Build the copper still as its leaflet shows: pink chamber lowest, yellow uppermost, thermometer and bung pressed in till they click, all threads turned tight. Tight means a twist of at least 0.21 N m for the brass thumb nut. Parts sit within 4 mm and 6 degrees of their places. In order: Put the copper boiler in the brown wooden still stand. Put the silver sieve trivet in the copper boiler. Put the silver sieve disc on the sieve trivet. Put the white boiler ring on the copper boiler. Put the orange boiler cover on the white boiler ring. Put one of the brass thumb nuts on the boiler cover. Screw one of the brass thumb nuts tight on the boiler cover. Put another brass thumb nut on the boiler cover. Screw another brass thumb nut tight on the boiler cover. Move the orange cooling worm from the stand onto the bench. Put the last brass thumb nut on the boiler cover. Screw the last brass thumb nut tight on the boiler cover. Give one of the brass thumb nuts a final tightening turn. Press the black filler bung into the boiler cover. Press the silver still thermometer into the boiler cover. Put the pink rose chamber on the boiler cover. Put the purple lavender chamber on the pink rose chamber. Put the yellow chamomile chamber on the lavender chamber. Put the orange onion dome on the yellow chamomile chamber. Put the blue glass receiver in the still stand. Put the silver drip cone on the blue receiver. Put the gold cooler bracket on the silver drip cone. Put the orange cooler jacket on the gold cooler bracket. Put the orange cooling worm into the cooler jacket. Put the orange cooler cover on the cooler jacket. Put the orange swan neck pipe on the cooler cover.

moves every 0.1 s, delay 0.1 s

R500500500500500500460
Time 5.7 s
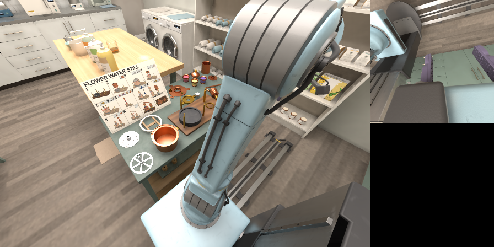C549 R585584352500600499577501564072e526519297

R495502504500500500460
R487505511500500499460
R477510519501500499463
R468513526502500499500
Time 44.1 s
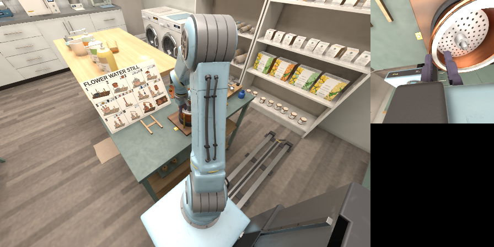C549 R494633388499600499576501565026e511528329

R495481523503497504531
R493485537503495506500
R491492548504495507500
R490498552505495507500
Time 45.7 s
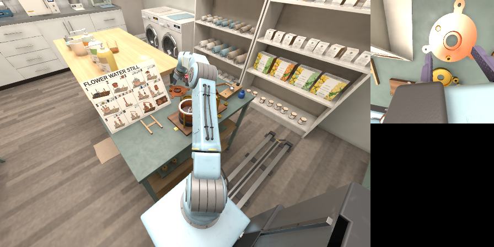C549 R480641464462590521553502585069e516576375

R497528510504498504500
R499516503503499502500
R500506500
R500502500
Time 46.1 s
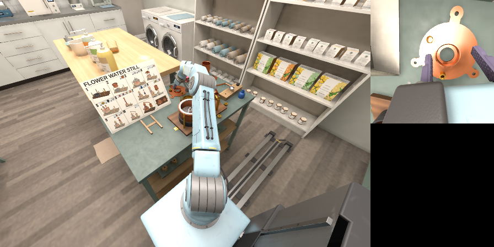C549 R479652469457587524550501587069e517587380

hold
hold
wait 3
R502505498
R504511496
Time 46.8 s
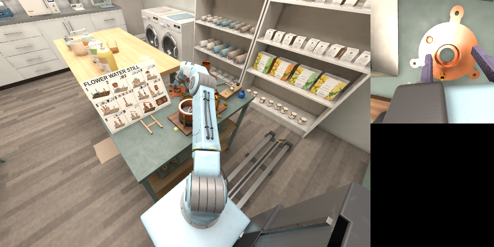C549 R479653469457587525550500587069e517587380

R504513497
R502513499
R501512500
R501509501
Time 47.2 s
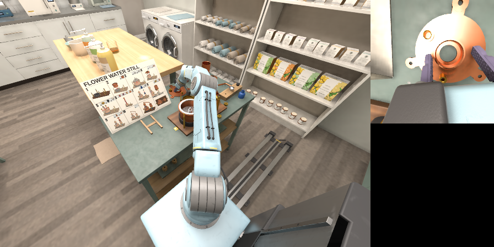C549 R480659468457587525550500587069e519588380

R501505502
hold
R500501500
R500501500500500500460
R500501500500500500460
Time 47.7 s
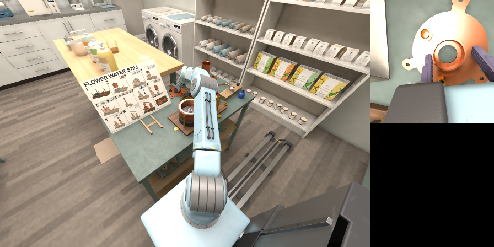C549 R481660469457587525550500587069e519590381

R500501500500500500460
R500501500500500500460
R500501500500500500490
R500501500500500500490
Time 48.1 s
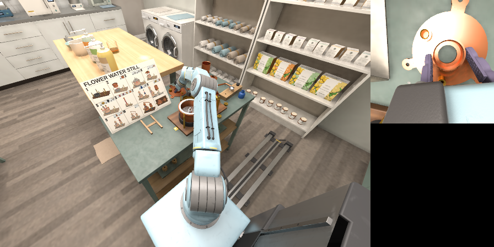C549 R481660469456586525550500587058e519590381

R500501500500500500490
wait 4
R500492500
R500481498
R501463494
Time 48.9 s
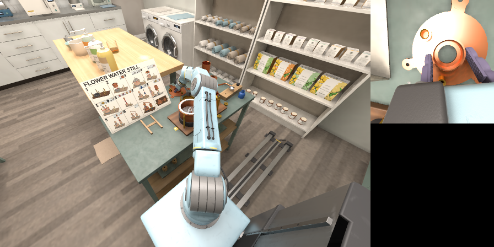C549 R481659468456587524550500587057e519589380

R504452488
R508450480
R510454472
R512461464
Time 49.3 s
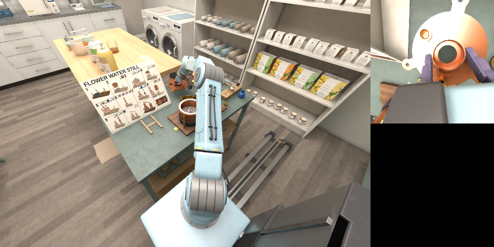C549 R483640462456587525550500587057e522575374

R513467458
R515474454
R516479451
R516484450
